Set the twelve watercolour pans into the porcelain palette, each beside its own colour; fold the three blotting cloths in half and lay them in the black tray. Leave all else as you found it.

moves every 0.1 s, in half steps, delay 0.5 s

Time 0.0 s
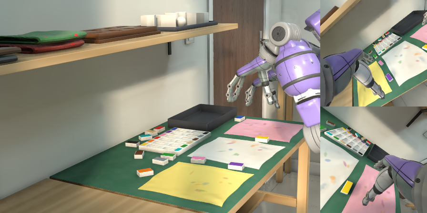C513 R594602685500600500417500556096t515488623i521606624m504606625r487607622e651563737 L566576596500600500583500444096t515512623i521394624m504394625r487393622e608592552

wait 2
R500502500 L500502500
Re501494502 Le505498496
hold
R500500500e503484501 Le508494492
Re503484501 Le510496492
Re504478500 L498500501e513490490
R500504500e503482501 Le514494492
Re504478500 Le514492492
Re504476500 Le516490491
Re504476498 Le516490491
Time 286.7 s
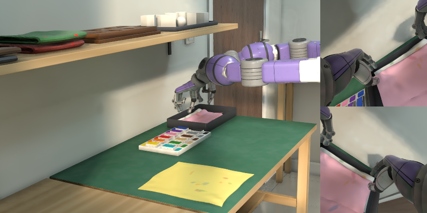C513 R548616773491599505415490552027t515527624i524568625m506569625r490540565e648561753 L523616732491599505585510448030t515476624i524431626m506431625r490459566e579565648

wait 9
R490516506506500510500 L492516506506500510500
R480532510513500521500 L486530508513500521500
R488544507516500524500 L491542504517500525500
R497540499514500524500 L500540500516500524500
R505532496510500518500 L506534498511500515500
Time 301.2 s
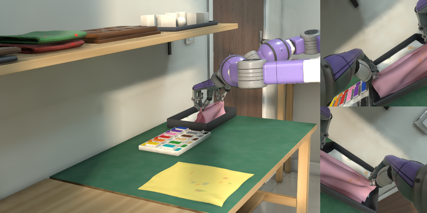C513 R562612762481597512417477551000t513537625i523548625m506553627r490544555e663554765 L537612721480597512583523449000t516462624i524451625m506453624r489457555e573563627

R492508506 L492510506
R496504502
hold
L500500500
hold
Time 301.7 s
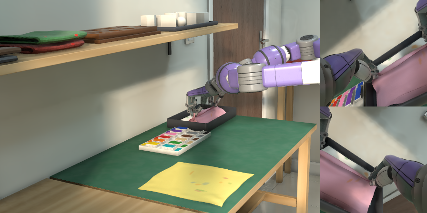C513 R556619767477596514418473551000t513537625i523548625m506553627r490544555e659559762 L531619726477596514582527449000t516462624i524451625m506453624r489457555e574567633

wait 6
R493502505 L494504502
R487506510 L490506506
R485508511 L490508506
R488506507t509548472 L491506504t505460477
R491504504t507538481i496487493m498482489r500499503 L494504502t503468485i494515493m499512492r501501502
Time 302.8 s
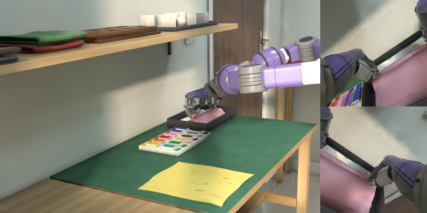C513 R555620768476596515418472551000t513537625i523548625m506553627r490544555e658561762 L530620727476596515582528449000t516462624i524451625m506453624r489457555e574568633

Rt504520493i498496498m499491495r500499505 L496502502t500484495i498504497m500501497r501501505
R497500503t503500498i500508500m500504498r500497508 L497500503t498503500i500491500m501488501r500501507
R497500503t503504499i501503500m500500499r500499506 L497500503t498499501i498493500m501494501r500500507
R497500503t503498499i501508500m500506499r500499505 L496498502t497506501i498491499m500490501r500501506
R496498502t502498500i501506500m500504500r500499503 L496498502i498495500m500495500
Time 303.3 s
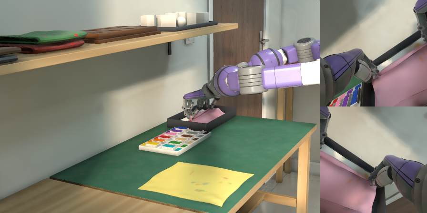C513 R552621770477596515418472551000t512537625i523548625m506553627r490544555e656562760 L528622728476596515582528449000t516462624i524451625m506453624r489457555e575569635

R496496502t501492499i500511499m499509499 L496496502t499510500i499492500m500490500r500501502
R496492500t500497500i500503500m500502500 L497492503t500503500i500499501m500498500
R498486501499500498500t499493500i500505500m500506500 L498486501499500498500t501506500i501495500m500495500
R500478500497500497500 L500480500498500496500t501501500i500498500m500499500e498480505
R504472498496500495500t499491500i500508500m500509500 L502472499498500494500t501507500i500492500m500493500
